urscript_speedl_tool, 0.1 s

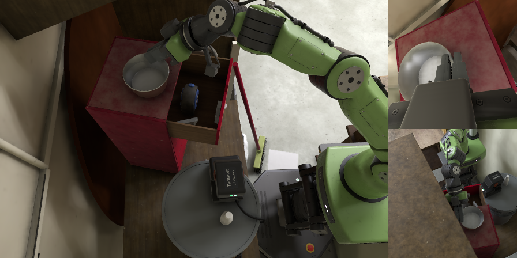R -114 540 438, -76 63 14, 33 19 93, 7. Camera 1063, -2 91 40, 100 2 0

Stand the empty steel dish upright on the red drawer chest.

speedl(in_tool([0.000, 0.000, 0.000, 0.00, 0.00, 0.00]), a=5)
rq_move(174)
